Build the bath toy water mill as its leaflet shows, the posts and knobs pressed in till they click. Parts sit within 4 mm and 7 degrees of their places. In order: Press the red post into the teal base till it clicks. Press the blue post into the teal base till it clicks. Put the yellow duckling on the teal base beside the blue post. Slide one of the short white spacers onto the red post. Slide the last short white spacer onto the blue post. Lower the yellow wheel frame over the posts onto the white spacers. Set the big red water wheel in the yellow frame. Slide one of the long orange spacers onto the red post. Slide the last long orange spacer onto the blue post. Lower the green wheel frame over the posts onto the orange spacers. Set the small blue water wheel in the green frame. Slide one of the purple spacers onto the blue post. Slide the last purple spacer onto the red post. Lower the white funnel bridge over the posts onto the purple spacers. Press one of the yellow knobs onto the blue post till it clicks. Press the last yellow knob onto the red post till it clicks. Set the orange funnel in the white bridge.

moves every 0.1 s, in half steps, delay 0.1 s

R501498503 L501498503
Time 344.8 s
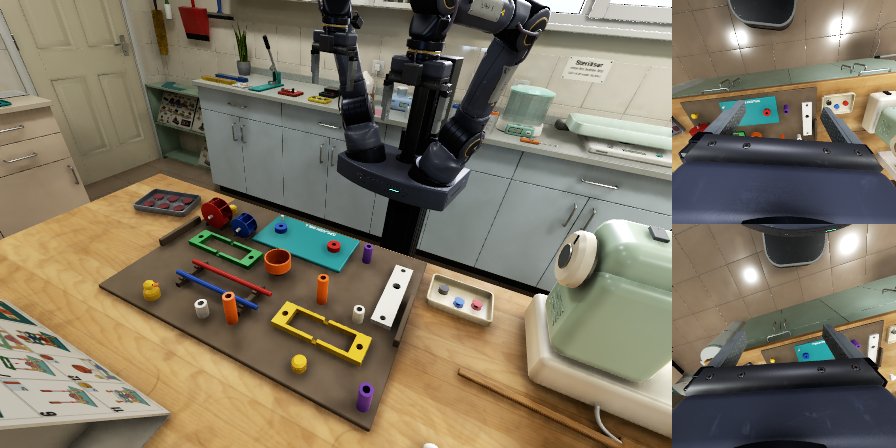C534 R500541483500600500580500440110e500493560 L544547420500600500580500440110e608495465

B504499502
B513497506
B525494512
B537492518
B549490523
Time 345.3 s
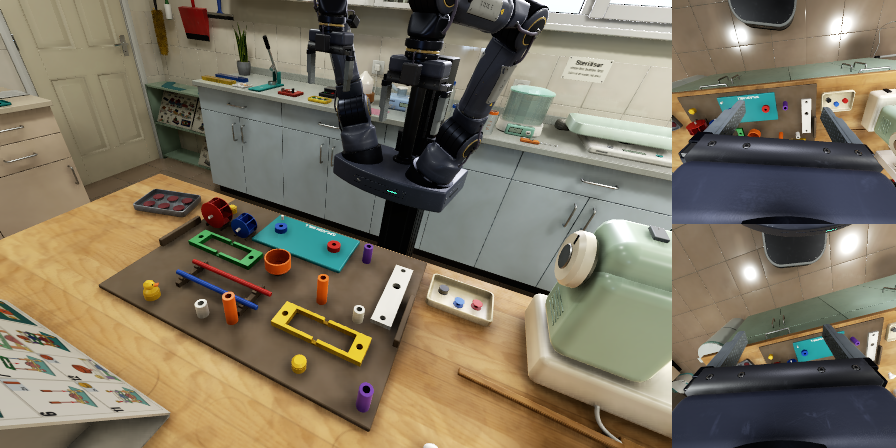C534 R496541477500600500581500442110e496493556 L541546415500600500581500442110e605495462

R498502496 B556489526
B562487529
B564487530
B564487530
B562488529
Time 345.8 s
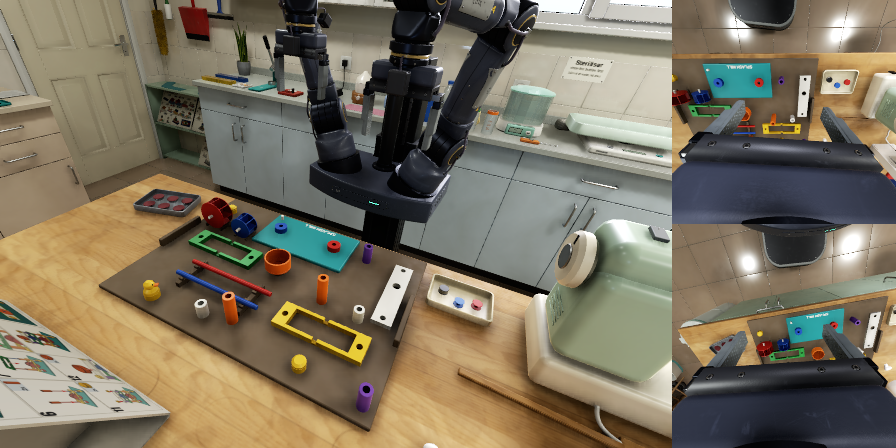C534 R480541447500600500587500450110e473493527 L530547390500600500587500450110e590495444

B555489526
B548490523
B535492517
L506496506 B525495512
hold
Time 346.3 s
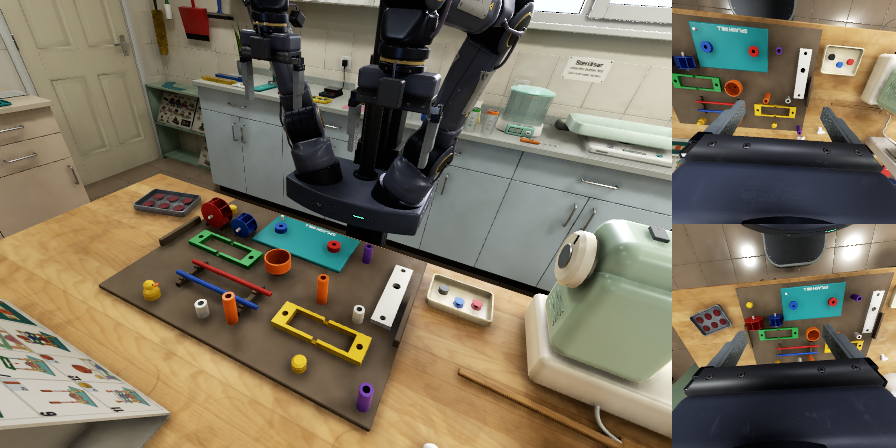C534 R469541422500600500591500458110e454493500 L524547370500600500591500458110e579495428

hold
hold
hold
hold
hold
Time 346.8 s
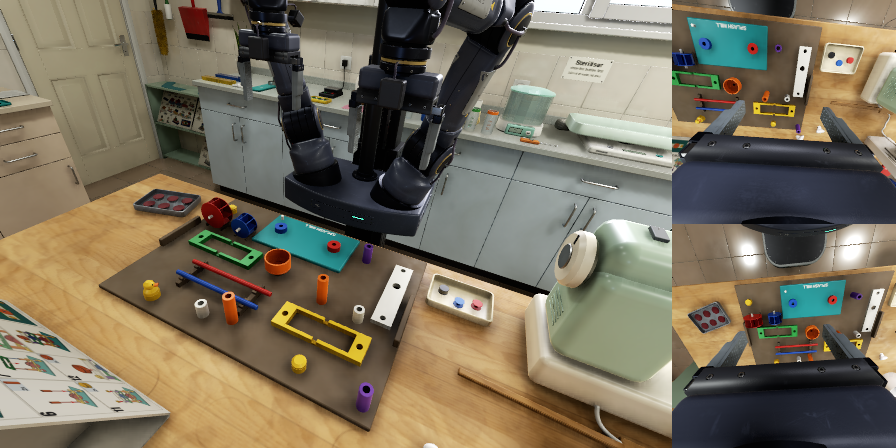C534 R469541421500600500591500458110e452493497 L524547369500600500591500458110e577495426

hold
hold
R500510493504508498460
R499522483507516497460
R498536473510524495460
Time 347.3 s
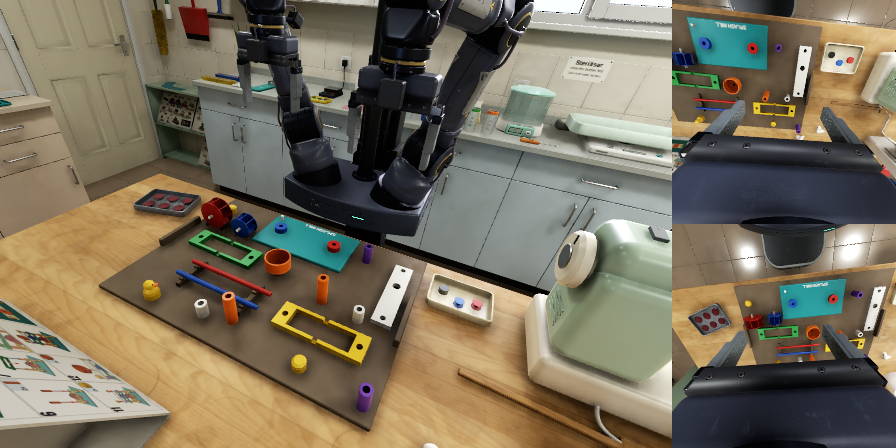C534 R468544419501600503588500453109e452493494 L524547369500600500591500458110e577495426

R497542467512530491500
R497548463514534490460
R498548461512534489460
R498548461512534489460
R498548461512534489460
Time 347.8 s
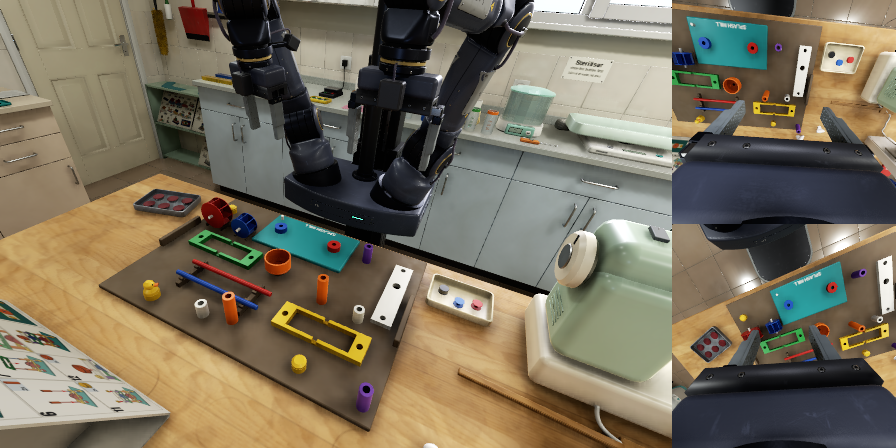C534 R468555410511599512573500432070e452495482 L524547369500600500591500458110e577495426

R498546461510534487460
R498546458508534486468
R498546458507532485500
R498548458507532485500
R499546460507532485500
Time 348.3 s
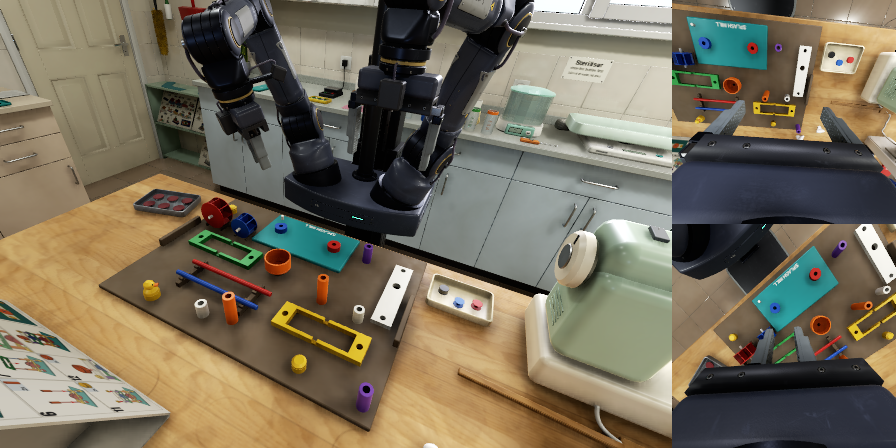C534 R467567399527595515549500413028e450500469 L524547369500600500591500458110e578495426

R499546460507534485500
R499546457505534484500
R499546457502534485500
R500546455501534484500
R499544457501534484500
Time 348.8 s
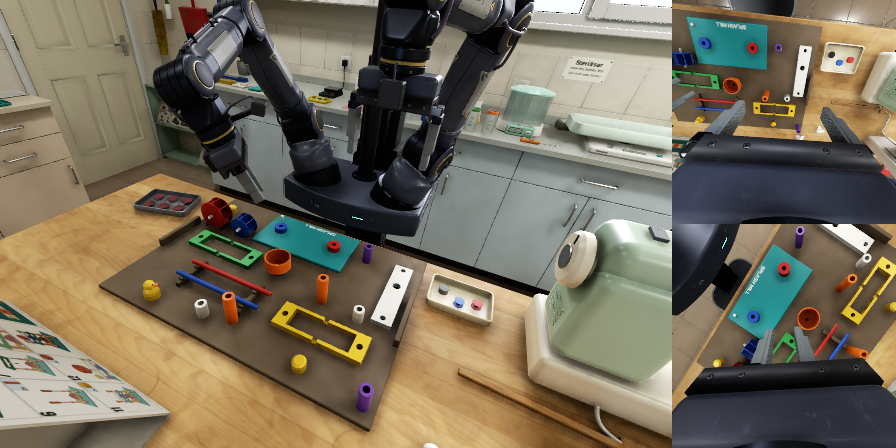C534 R467580387544589509520500402028e446507458 L524547369500600500591500458110e578495426

R497544456501534484500
R497544456501534484500
R497546456499534483500
R498546454496534483500
R498544454496534483500
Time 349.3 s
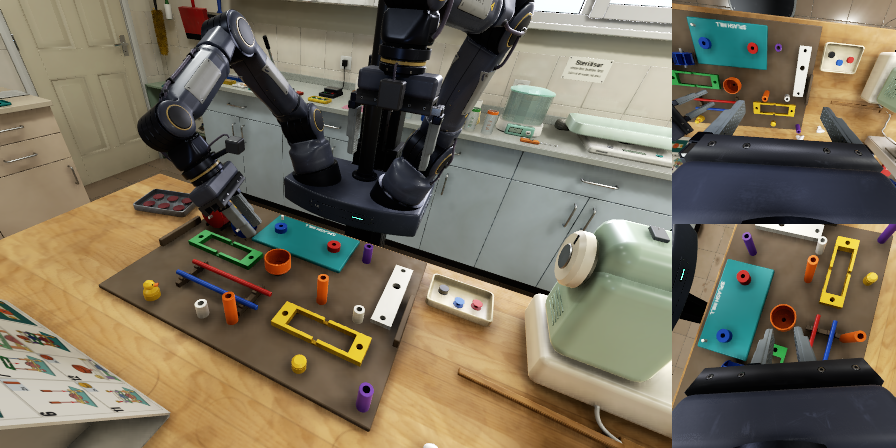C534 R466592375558581494490501401028e442515451 L524547369500600500591500458110e578495426

R496544453496534483500
R495542455495532485500
R495538459494530487500
R497528470495522490500
R497518482496514495500
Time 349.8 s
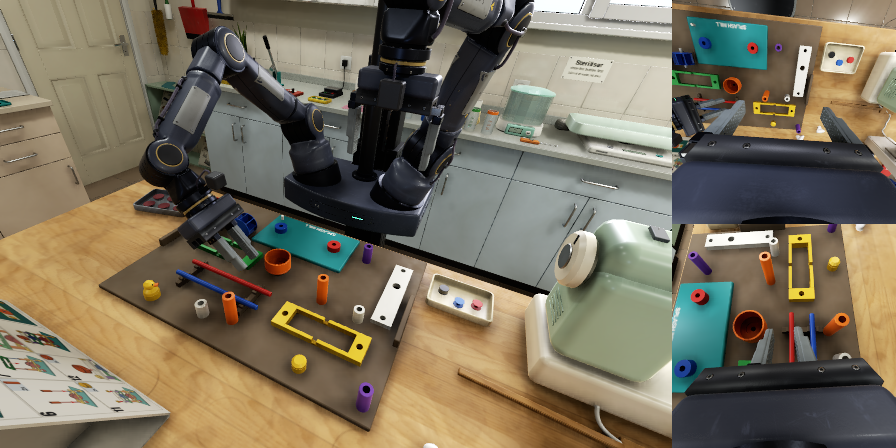C534 R465603363564573474462501407028e437522447 L524547369500600500591500458110e578495426

R500506493497506498500
R501502498498504499500
hold
hold
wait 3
R501496503
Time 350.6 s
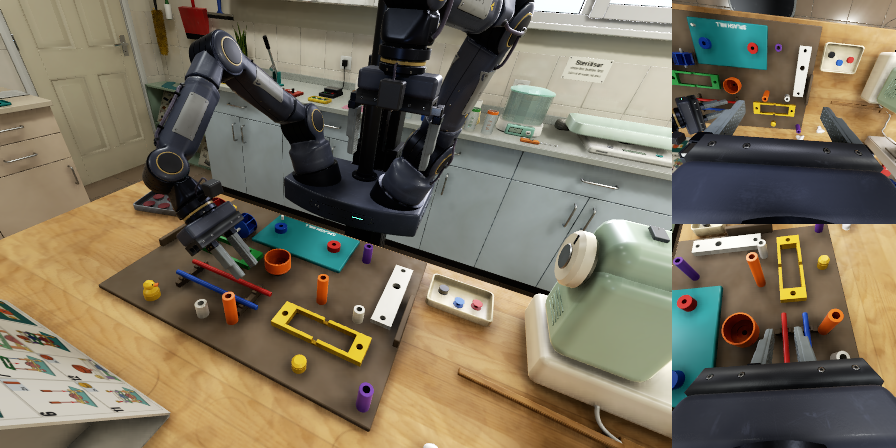C534 R465605361564571470458500409028e435524446 L524547369500600500591500458110e578495426

hold
hold
hold
R501514503
R499532502
R499542502
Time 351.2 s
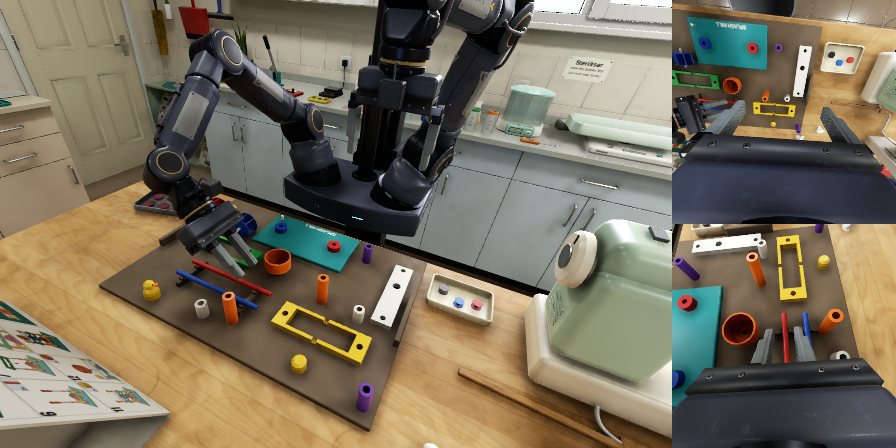C534 R465607361564571470458500409028e435525445 L524547369500600500591500458110e578495426

R501542503
R501532503
R501524503
R499512502
hold
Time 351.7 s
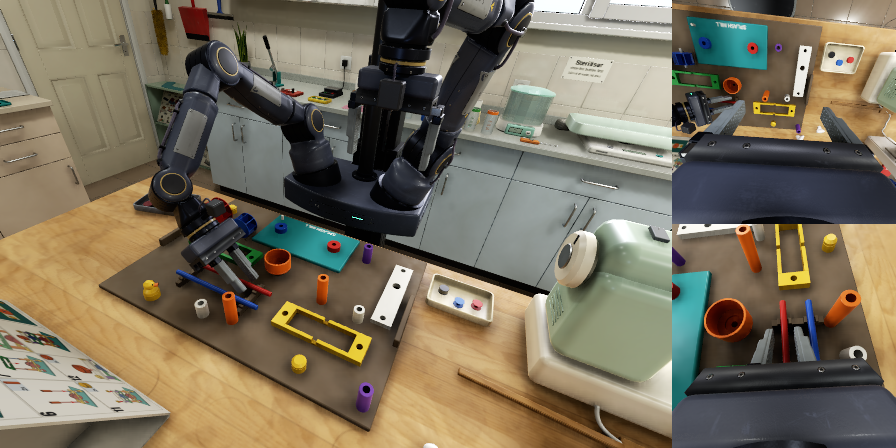C534 R465616361564571470458500409028e433530443 L524547369500600500591500458110e578495426

hold
R502498501500500500471
hold
hold
hold
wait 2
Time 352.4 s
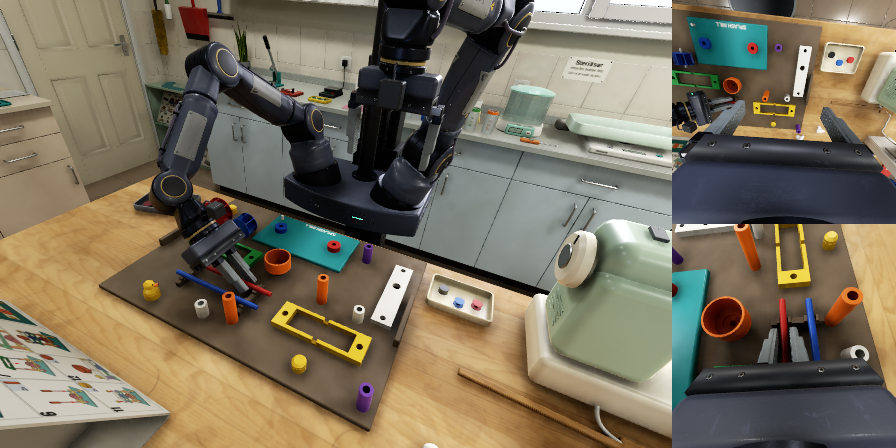C534 R465616361564571470458500409009e433530443 L524547369500600500591500458110e578495426

hold
hold
R500474504 L525498490
R499450506501498503500 L554498477
R496442518503498511500 L579498467
R491454534509496520500 L584500463
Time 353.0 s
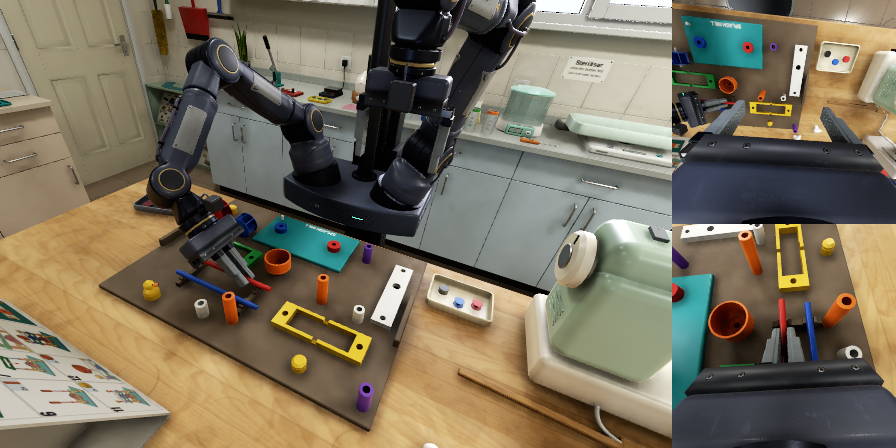C534 R464611361564571471458500409009e434527445 L529547366500600500591500458110e580495426

R484460549514494527500 L572500467
R481466557515494533500 L550500479
R480468558514494535500 L524498491
R479468560516494536500
R478466562517492537500
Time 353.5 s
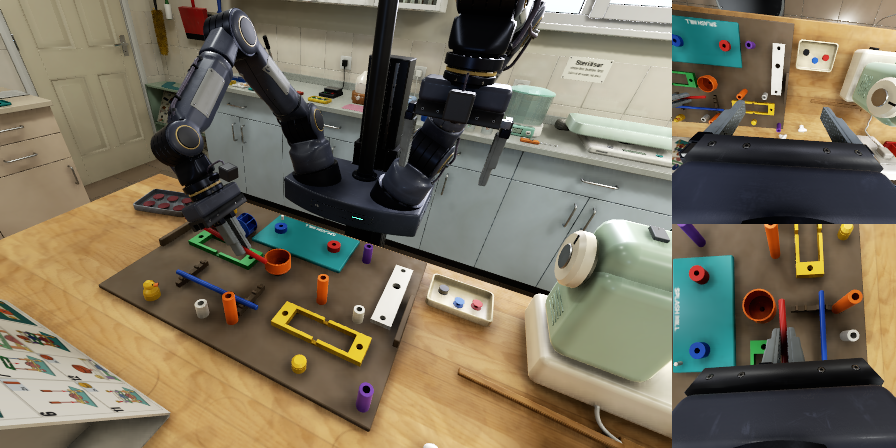C534 R460601373545587481462499408009e444512453 L545547359500600500591500458110e584495427

R479468560516492536500
R481468557513492536500
R487470555513494536500
R497472550515494537500
R513478543514494539500
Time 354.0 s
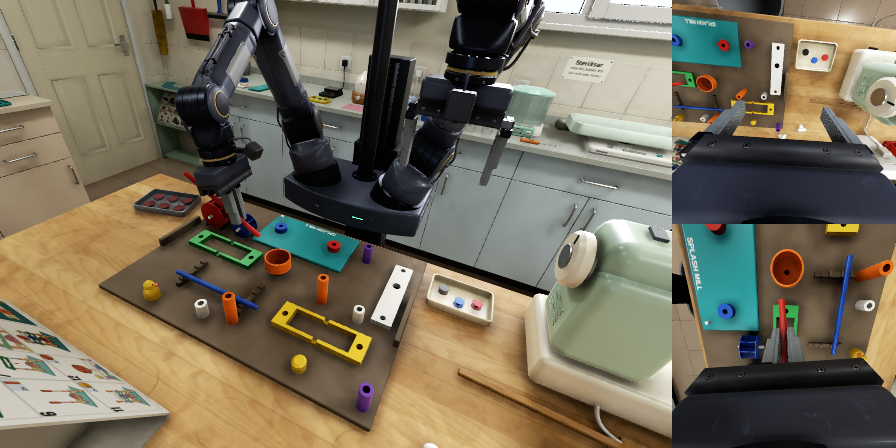C534 R455593388516599494468499405009e455501462 L545547359500600500591500458110e584495427

R532484532512492538500
R551490524513492536500
R570496515513494536500e566498480
R586502509512494538500e579506471
R589504504510494537500
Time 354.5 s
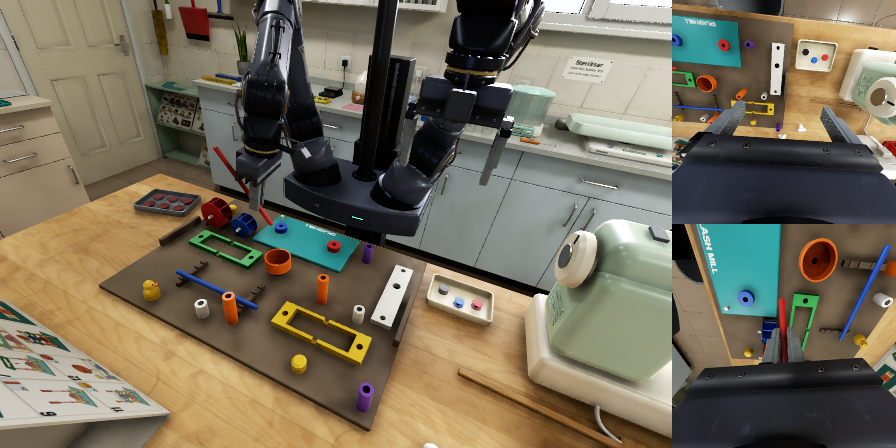C534 R465590396482598505474500404009e470497463 L545547359500600500591500458110e584495427

R589502504508494536500
R591502505508494536500
R592502503507492537500
R589502504507492537500
R585502503507494535500
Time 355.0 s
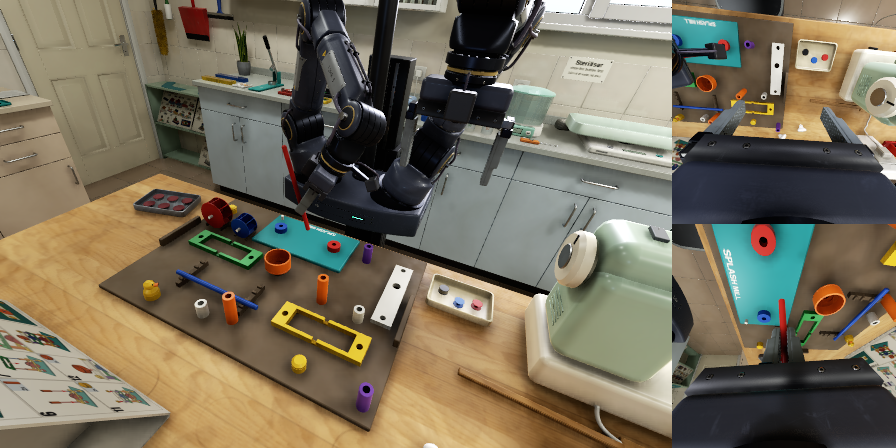C534 R489590396449586511479500402009e495503455 L545547359500600500591500458110e583495427

R573508503506496528500
R553516502505496522500
R529526502
R511530505501500506500
R501520503
